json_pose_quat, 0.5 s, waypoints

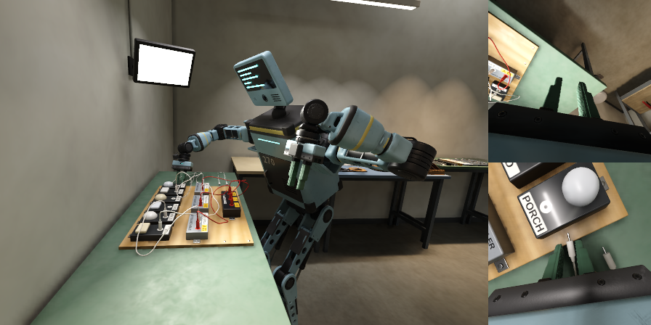R 464 -421 20, 26 34 -90, 80 -60 1, 21. L 367 418 244, 20 1 -98, -3 100 0, 27. Base. Camera 849 909 443, -51 -83 -21, -86 51 5
{"right": {"position": [0.464, -0.421, 0.020], "rotation": [0.097, -0.871, -0.438, -0.199], "gripper": 0.021}, "left": {"position": [0.367, 0.418, 0.244], "rotation": [0.103, -0.013, 0.995, 0.002], "gripper": 0.027}, "base": [0.000, 0.000, 0.000]}

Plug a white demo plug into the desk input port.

{"right": {"position": [0.464, -0.422, 0.008]}}
